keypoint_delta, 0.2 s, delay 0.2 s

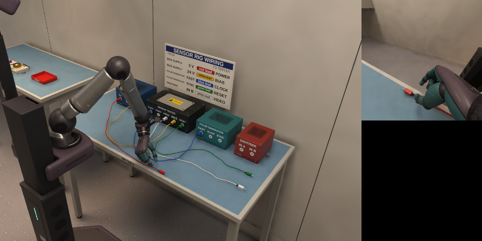R -102 1022 1253, 51 82 -25, -44 0 -90, 14, tips 15 27 124, 15 67 125, 6 43 74, -10 40 66, -22 39 59. Base. Camera 1077, 2 53 85, 100 -3 0

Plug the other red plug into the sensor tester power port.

R513508494501500505497500496t500500500i500500500m500501500r500500500l500500500 B500500500
